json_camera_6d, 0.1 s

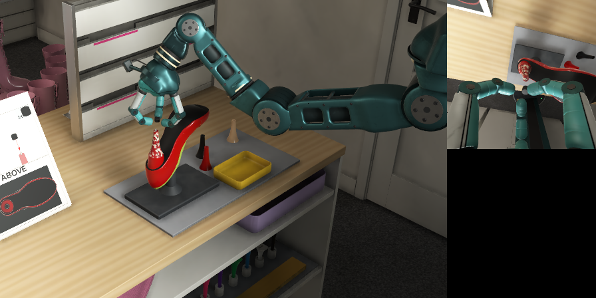R -156 -61 1663, -10 84 53, 87 -19 45, 24, tips 0 -21 137, 17 10 136, -18 10 136. Base. Camera 1955, 5 -86 -52
{"arm": {"position": [-0.156, -0.061, 1.663], "rotation": [-0.481, -0.507, 0.715, 0.871, -0.187, 0.454], "gripper": 0.024, "thumb": [0.000, -0.021, 0.137], "index": [0.017, 0.010, 0.136], "middle": [-0.018, 0.010, 0.136]}, "base": [0.000, 0.000, 0.000]}

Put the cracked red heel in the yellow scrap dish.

{"arm": {"position": [-0.160, -0.063, 1.677], "rotation": [-0.484, -0.478, 0.733, 0.874, -0.214, 0.437], "gripper": 0.024, "thumb": [0.000, -0.021, 0.137], "index": [0.017, 0.010, 0.136], "middle": [-0.018, 0.010, 0.137]}, "base": [0.000, 0.000, 0.000]}
